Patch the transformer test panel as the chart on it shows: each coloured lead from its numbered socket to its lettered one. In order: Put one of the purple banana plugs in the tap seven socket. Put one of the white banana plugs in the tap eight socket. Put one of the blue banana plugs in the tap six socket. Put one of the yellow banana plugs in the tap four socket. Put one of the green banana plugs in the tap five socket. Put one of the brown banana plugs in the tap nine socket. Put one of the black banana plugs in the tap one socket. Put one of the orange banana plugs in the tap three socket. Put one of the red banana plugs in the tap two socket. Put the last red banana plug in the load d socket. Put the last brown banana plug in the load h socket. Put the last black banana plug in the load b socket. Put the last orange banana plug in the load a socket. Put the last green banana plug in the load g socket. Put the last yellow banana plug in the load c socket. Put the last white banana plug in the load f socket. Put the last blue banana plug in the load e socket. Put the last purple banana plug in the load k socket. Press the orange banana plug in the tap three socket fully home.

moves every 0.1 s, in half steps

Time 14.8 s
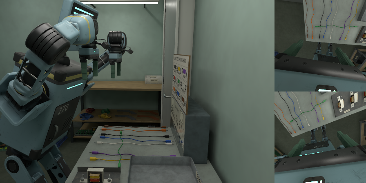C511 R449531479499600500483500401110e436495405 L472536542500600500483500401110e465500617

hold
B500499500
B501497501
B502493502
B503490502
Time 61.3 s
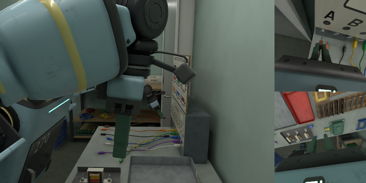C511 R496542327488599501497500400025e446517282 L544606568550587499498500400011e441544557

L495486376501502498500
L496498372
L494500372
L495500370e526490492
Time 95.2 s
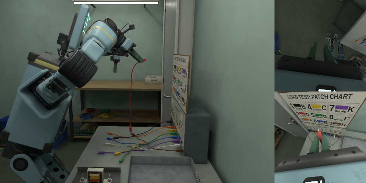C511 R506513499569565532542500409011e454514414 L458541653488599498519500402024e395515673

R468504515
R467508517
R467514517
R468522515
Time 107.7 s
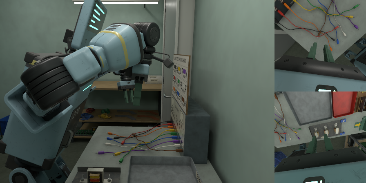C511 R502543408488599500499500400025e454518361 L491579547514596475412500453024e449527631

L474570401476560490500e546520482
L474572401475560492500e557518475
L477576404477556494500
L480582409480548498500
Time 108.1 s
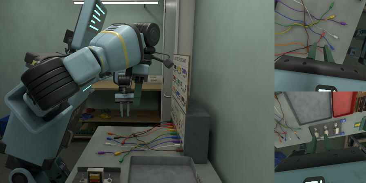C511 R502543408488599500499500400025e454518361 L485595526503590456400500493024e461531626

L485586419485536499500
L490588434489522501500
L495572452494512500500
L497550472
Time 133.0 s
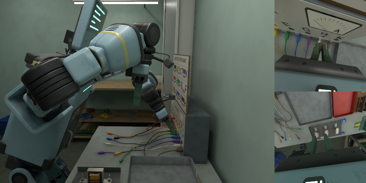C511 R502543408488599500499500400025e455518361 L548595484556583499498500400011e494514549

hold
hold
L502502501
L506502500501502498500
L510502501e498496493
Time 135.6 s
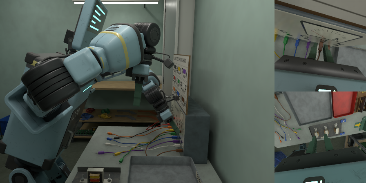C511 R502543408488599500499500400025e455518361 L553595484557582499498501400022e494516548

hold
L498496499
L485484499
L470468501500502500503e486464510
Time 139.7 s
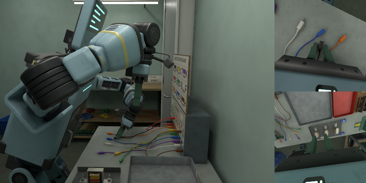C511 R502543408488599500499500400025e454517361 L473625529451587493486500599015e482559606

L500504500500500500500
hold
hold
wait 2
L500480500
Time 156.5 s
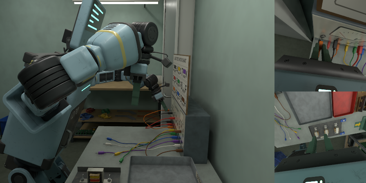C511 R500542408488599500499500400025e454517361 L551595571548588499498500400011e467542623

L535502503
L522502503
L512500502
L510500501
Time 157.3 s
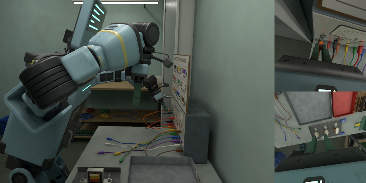C511 R501542408488599500499500400025e454517361 L551595571551586499498500400011e466543623

L529500501500500500500e514492490
L531498502501500509500
L535500501501500496500
L539502502498500480500
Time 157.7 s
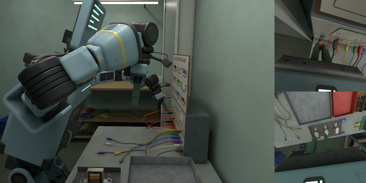C511 R501542408488599500499500400025e454517361 L551595571547588499498501400011e468541622

L539502502497500489500
L539498502499500504500
L539498502503498499500
L535500501501498485500
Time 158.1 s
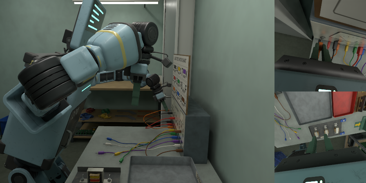C511 R501542408488599500499500400025e454517361 L551595571545590499498501400011e469541621

L521500501499500483500
L510498501
L508496501
L508496501
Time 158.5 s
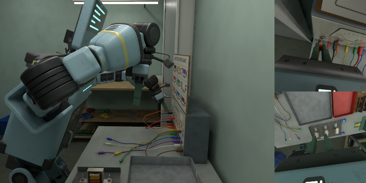C511 R502543408488599500499500400025e454518361 L551595571549587499497500400011e467542623

L508496501
hold
hold
L516498501
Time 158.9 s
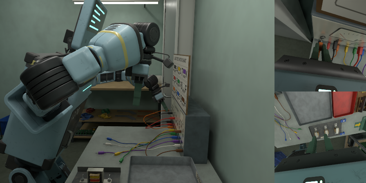C511 R502543408488599500499500400025e454517361 L551595571549587498497500400011e467542623

L525498500
L535498501
L546498502
L546498502
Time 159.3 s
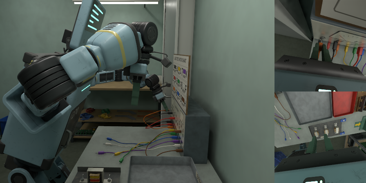C511 R500542408488599500499500400025e454517361 L552595571546589499497500400012e468542622

hold
L525498502
L510498501e489496509
L508498501
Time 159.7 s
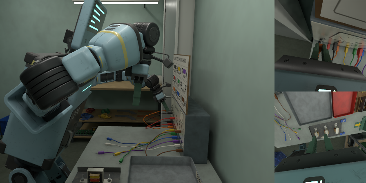C511 R502543408488599500499500400025e454518361 L553595571549587499497500400011e468542622

hold
hold
L519498500499500489500
L527498501500500487500
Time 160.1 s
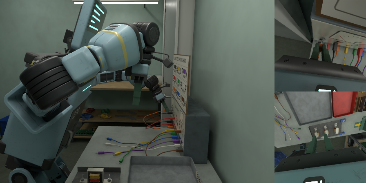C511 R501542408488599500499500400025e454518361 L553595571551586499497500400011e467542623

L531496502501500498500
L535496501501500509500
L540498501499498496500
L546500502501498479500
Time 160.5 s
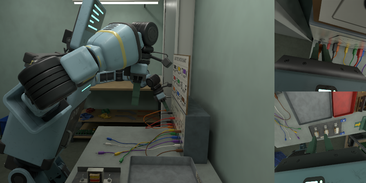C511 R501542408488599500499500400025e454518361 L553595571547588499498500400012e469542621

L544498502500500487500
L539496502499500502500
L539496502499500497500
L535498501501500485500
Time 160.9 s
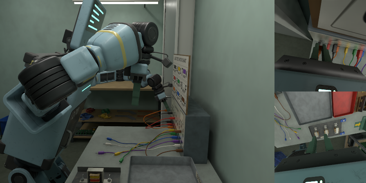C511 R501542408488599500499500400025e454518361 L554595571545589499497500400011e470542620

L521498501499500483500
L508496501
L506496502
L506496500
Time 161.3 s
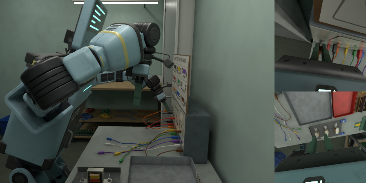C511 R502543408488599500499500400025e454518361 L554595571549587498497500400011e468542622

L506496500
Le503492497
hold
hold
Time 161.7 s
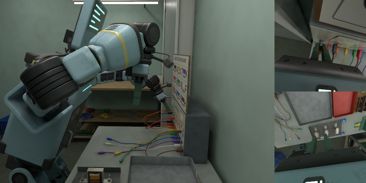C511 R502543408488599500499500400025e454517361 L554595571550587499497500400011e468541622

L487498502501500498500
L464494501500504500500
L442480498501520503500
L428462489501540503500
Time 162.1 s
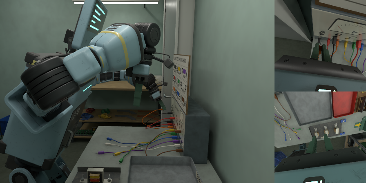C511 R502543408488599500499500400025e454517361 L546592571549587494487500401011e463541626

L414454474501564504500
L404454458503582505500
L397472443503590505500e452492524
L394490433503590505500
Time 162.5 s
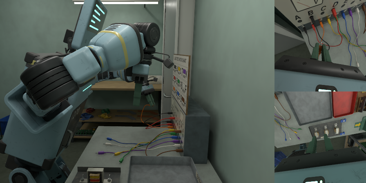C511 R502543408488599500499500400025e454517361 L525585561535589470435500424011e451540632

L393500429503590503500
L395506428503590503500
L401526429503586503500
L408550434505580504500e529506489
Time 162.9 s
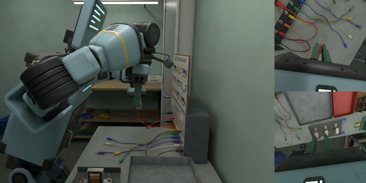C511 R502543408488599500499500400025e454517361 L506587548513590458404500471011e451541632

L426578442504568501500
L447596451502558501500
L455608458502550501500
L463602465503542499500
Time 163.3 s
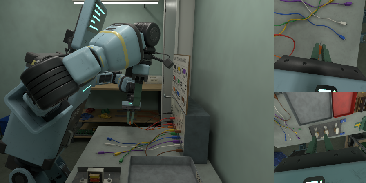C511 R502543408488599500499500400025e454517361 L491609536491591459402499520011e460547628

L474586477503528499500
L487568487500514500500e520524483
L495552496500504500500
L500538500500500500510
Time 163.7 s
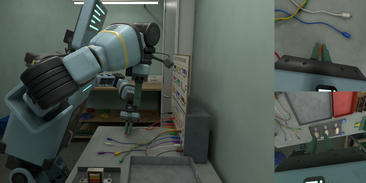C511 R502543408488599500499500400025e454517361 L488623534487591461405500530012e465553624

L500522500500500500507
hold
hold
L501498503
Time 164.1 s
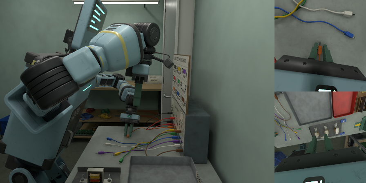C511 R502543408488599500499500400025e454517361 L488625534487591461405500530018e465554623

L505498516491500503500
L508498526481500506500
L506500521484498503500
hold
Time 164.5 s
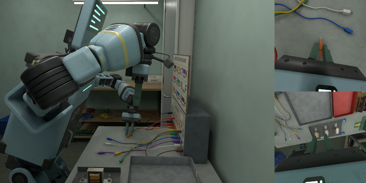C511 R502543408488599500499500400025e454517361 L490625538485587452404500529018e460555627

hold
hold
L501500504
L501500511
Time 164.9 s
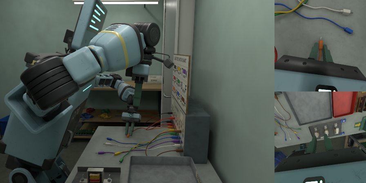C511 R502543408488599500499500400025e454517361 L490625538485587452404500529018e459555627

L501502511
hold
L500502500
L500500500499500502482
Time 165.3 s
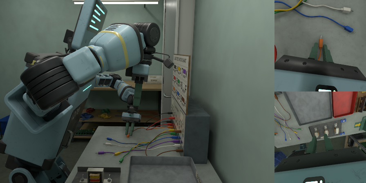C511 R502543408488599500499500400025e454517361 L490625539485587452404500530018e458555628

L500500500
L500502500500500500500
hold
hold
hold
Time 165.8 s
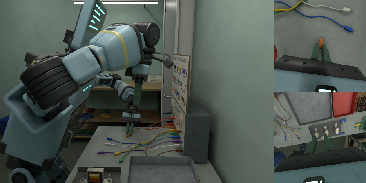C511 R502543408488599500499500400025e454517361 L490625539485586452404500530011e458555628

L500478500
L500450500500498500500
L505418504500492500500
L510396508500480500500e475456517
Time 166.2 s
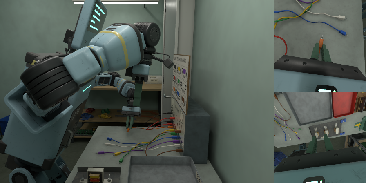C511 R502543408488599500499500400025e454517361 L491612540487586451403500525011e456551629

L524384516500452500500
L538386525500424500500
L551398536500410500500
L563414544499404502500
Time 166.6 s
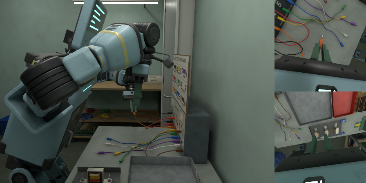C511 R502543408488599500499500400025e454518361 L500589546515587453405500470011e447543634

L581446554497402501500
L596476565498402499500e501484498
L605494571498404499500
L607500571500406500500
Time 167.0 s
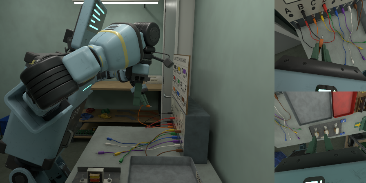C511 R502543408488599500499500400025e454517361 L520583559543586473448500415011e446540634

L605508571500408500500
L603516564500414500500
L589544542500444500500
L572568519500474500500e549514474
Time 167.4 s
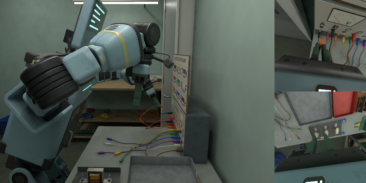C511 R502543408488599500499500400025e454517361 L540589571550586498496500400011e458540629

L555556506e537510478
L540526499501498498500
L522506497
L507506498
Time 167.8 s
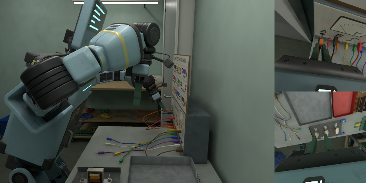C511 R502543408488599500499500400025e454517361 L548595571551586499498500400011e464542625

hold
hold
hold
L504502501
L508504501499500502500
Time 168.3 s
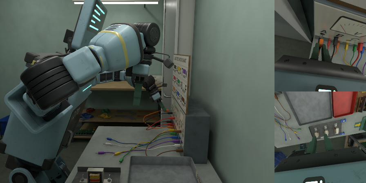C511 R502543408488599500499500400025e454517361 L548595571551586499498500400011e464542625

L511504499
L511502499
L515502501
L516502501
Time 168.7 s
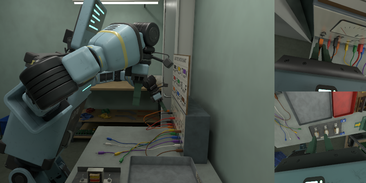C511 R501543408488599500499500400025e454517361 L549595571550587499498500400011e465542624

L516502501
hold
hold
L513504500
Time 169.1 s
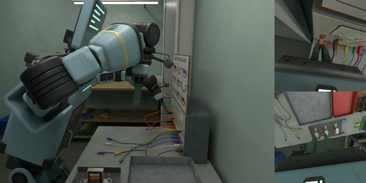C511 R502543408488599500499500400025e454517361 L551595571550586499498500400011e466542624

L521504501
L527504501
L530504499
hold
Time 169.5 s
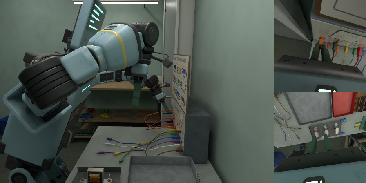C511 R501542408488599500499500400025e454517361 L552595571548587499498500400011e468542622

hold
L515504501
L504504501
L502504501
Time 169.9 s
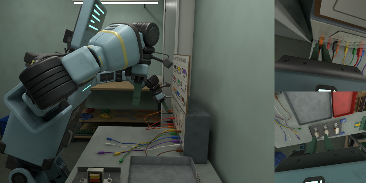C511 R502543408488599500499500400025e454517361 L552595571549587499498500400011e467542623

hold
hold
hold
L504504499500500500511
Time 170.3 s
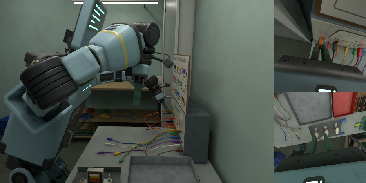C511 R502543408488599500499500400025e454517361 L552595571550587499498500400011e467543623

hold
L500502500
hold
L496496501
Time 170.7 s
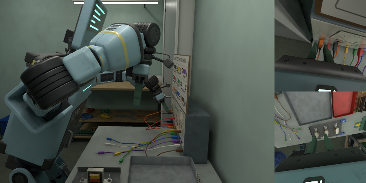C511 R502543408488599500499500400025e454517361 L553596571550587499498500400022e467543623

L487484500
L473470499500502500503
L460456495500504500500e473480518
L449454483500510500500e473478517
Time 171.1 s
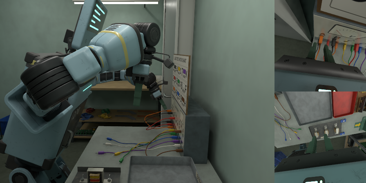C511 R502543408488599500499500400025e454517361 L547590570550586498496500400025e464540625

L442466447500526500500e484486510
L438486412500544500500e497494501
L436494395500552500500e511498491
L436496388500556500500e519496487
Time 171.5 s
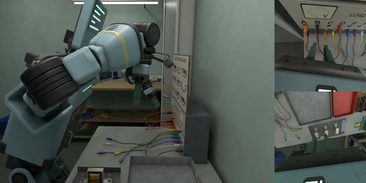C511 R502543408488599500499500400025e454517361 L534585555548586484469500405025e462538626

L436498388500558500500e528496480
L436498388500556500500e533494477
L436498388499556502500e543494466
L435498390499556502500e547496461
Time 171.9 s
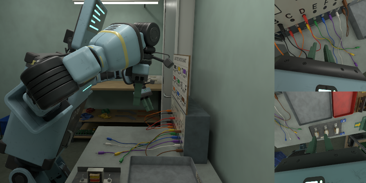C511 R502543408488599500499500400025e454517361 L520584531537587466433500426025e469537620

L435498390500558500500e551496454
L436496388498558499500e554494444
L436500388500556500500
L437504391500556500500
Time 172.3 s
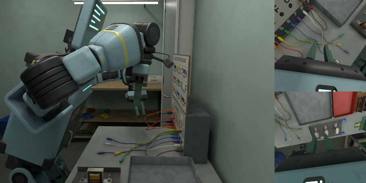C511 R502542408488599500499500400025e454517361 L506584507520587454408500460025e481536608

L438526395499558502500
L441544398497558501500
L445562404498558499500e548538413
L450574414498554499500
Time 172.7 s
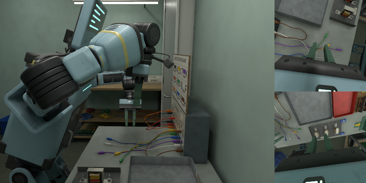C511 R502543408488599500499500400025e454517361 L493593485498587450400500502025e493542590

L456582424500548500500
L461584434500538500500
L475570456498522499500
L486552479
